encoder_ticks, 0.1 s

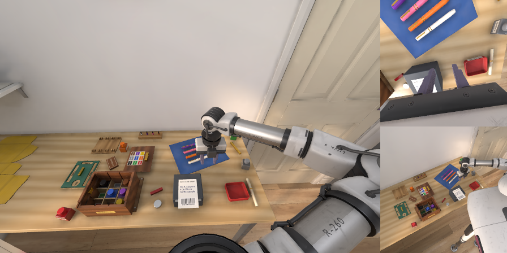R joints 54 103 -92 125 -81 81 50, 629 61 139, 0 -1 -100, 34 -94 1, 42. Torso joints 655. Base. Camera 251 25 655, 72 22 -65, 30 -96 0
2658,3218,1000,3471,1130,2973,2620,42,655,0,0,2048

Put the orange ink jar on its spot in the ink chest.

2533,3212,996,3430,1127,2976,2568,42,655,0,0,2048
